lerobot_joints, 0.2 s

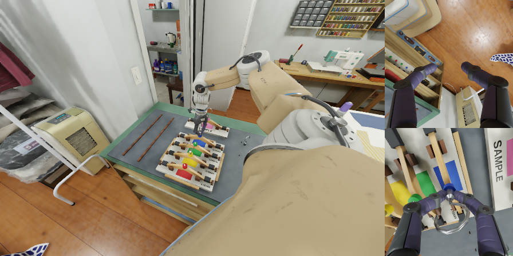R joints 101 56 -127 80 -63 10 -154, 390 -489 116, 0 0 -100, -3 -100 0, 7, tips 0 -10 146, 0 13 147. L joints 111 34 -109 109 -77 14 51, 374 249 228, -1 0 -100, 39 92 0, 41, tips 0 29 146, 0 -29 146. Torso joints 635. Base. Head -48 43. Camera 72 -63 650, 49 -55 -68, -75 -67 0
{"right_j1.pos": 100.9, "right_j2.pos": 56.2, "right_j3.pos": -126.9, "right_j4.pos": 80.2, "right_j5.pos": -63.3, "right_j6.pos": 10.2, "right_j7.pos": -153.5, "right_grip.pos": 6, "right_thumb_x.pos": 0.0, "right_thumb_y.pos": -10.4, "right_thumb_z.pos": 146.0, "right_index_x.pos": 0.0, "right_index_y.pos": 13.4, "right_index_z.pos": 146.7, "left_j1.pos": 110.5, "left_j2.pos": 33.6, "left_j3.pos": -109.3, "left_j4.pos": 108.8, "left_j5.pos": -77.4, "left_j6.pos": 13.5, "left_j7.pos": 50.6, "left_grip.pos": 33, "left_thumb_x.pos": 0.0, "left_thumb_y.pos": 29.0, "left_thumb_z.pos": 145.8, "left_index_x.pos": 0.0, "left_index_y.pos": -28.8, "left_index_z.pos": 146.3, "t1.pos": 634.9, "forward.pos": 0.0, "left.pos": 0.0, "turn_left.pos": 0.0, "pan.pos": -48.2, "tilt.pos": 42.9}

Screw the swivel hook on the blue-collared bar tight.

{"right_j1.pos": 98.7, "right_j2.pos": 56.8, "right_j3.pos": -122.7, "right_j4.pos": 79.2, "right_j5.pos": -65.6, "right_j6.pos": 9.1, "right_j7.pos": -134.3, "right_grip.pos": 0, "right_thumb_x.pos": 0.0, "right_thumb_y.pos": 21.1, "right_thumb_z.pos": 124.6, "right_index_x.pos": 0.0, "right_index_y.pos": -32.0, "right_index_z.pos": 112.3, "left_j1.pos": 110.5, "left_j2.pos": 33.6, "left_j3.pos": -109.3, "left_j4.pos": 108.8, "left_j5.pos": -77.4, "left_j6.pos": 13.5, "left_j7.pos": 50.6, "left_grip.pos": 33, "left_thumb_x.pos": 0.0, "left_thumb_y.pos": 29.1, "left_thumb_z.pos": 145.7, "left_index_x.pos": 0.0, "left_index_y.pos": -29.4, "left_index_z.pos": 146.2, "t1.pos": 634.8, "forward.pos": 0.0, "left.pos": 0.0, "turn_left.pos": 0.0, "pan.pos": -48.2, "tilt.pos": 42.9}
